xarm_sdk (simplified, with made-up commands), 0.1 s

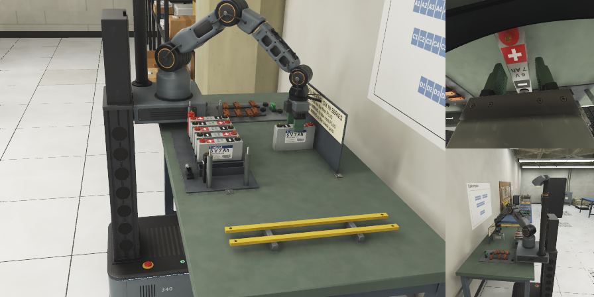R 474 -320 96, -1 0 -100, 0 -100 0, 54. Base. Camera -141 -1825 739, 20 88 -42, 98 -21 4
arm.set_servo_cartesian([474.4, -319.8, 96.1, 179.9, 0.5, 0.2])
arm.set_gripper_position(487)
base.move(0.0, 0.0, 0.0)

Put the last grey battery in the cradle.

arm.set_servo_cartesian([474.6, -319.9, 83.2, 179.8, 0.4, 0.2])
arm.set_gripper_position(397)
